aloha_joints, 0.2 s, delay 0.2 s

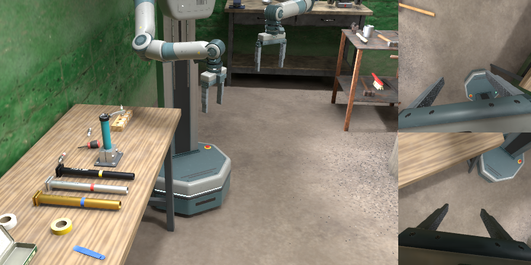R joints 52 22 -54 78 54 -101 17, 653 -169 148, -8 1 -100, -43 90 4, 99. L joints 71 44 -83 114 -105 89 -111, 537 211 240, 0 0 -100, 0 -100 0, 128. Torso joints 882. Base. Camera 2105 -960 849, -80 40 -45, 45 89 0
[1.238, 0.771, -1.452, 1.990, -1.836, 1.558, -1.935, 1.00, 0.901, 0.384, -0.944, 1.368, 0.950, -1.771, 0.290, 0.77, 0.882, 0.000, 0.000, 0.000]

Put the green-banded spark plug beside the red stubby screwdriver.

[1.238, 0.770, -1.453, 1.990, -1.837, 1.559, -1.934, 1.00, 0.877, 0.607, -1.000, 1.496, 1.177, -1.809, -0.494, 0.66, 0.882, 0.000, 0.000, 0.000]
